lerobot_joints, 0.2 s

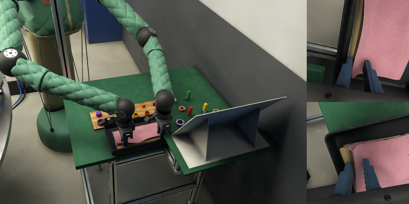R joints 76 18 -92 60 81 -78 -30, 976 -72 821, 0 0 -100, -96 29 0, 20. L joints 68 13 -67 47 62 -87 104, 1029 104 821, 0 0 -100, -96 29 0, 21. Torso joints 725. Base. Camera 1679 -519 1771, -58 50 -64, 60 80 7
{"right_j1.pos": 76.4, "right_j2.pos": 18.1, "right_j3.pos": -92.1, "right_j4.pos": 59.9, "right_j5.pos": 81.4, "right_j6.pos": -77.7, "right_j7.pos": -30.4, "right_grip.pos": 18, "left_j1.pos": 67.6, "left_j2.pos": 12.8, "left_j3.pos": -67.3, "left_j4.pos": 47.1, "left_j5.pos": 62.0, "left_j6.pos": -86.6, "left_j7.pos": 103.8, "left_grip.pos": 19, "t1.pos": 725.2, "forward.pos": 0.0, "left.pos": 0.0, "turn_left.pos": 0.0}

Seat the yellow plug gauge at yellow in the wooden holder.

{"right_j1.pos": 76.4, "right_j2.pos": 18.0, "right_j3.pos": -92.1, "right_j4.pos": 59.7, "right_j5.pos": 81.5, "right_j6.pos": -77.8, "right_j7.pos": -30.5, "right_grip.pos": 18, "left_j1.pos": 67.6, "left_j2.pos": 12.8, "left_j3.pos": -67.3, "left_j4.pos": 47.1, "left_j5.pos": 62.1, "left_j6.pos": -86.6, "left_j7.pos": 103.8, "left_grip.pos": 19, "t1.pos": 725.2, "forward.pos": -0.1, "left.pos": 0.1, "turn_left.pos": 0.0}
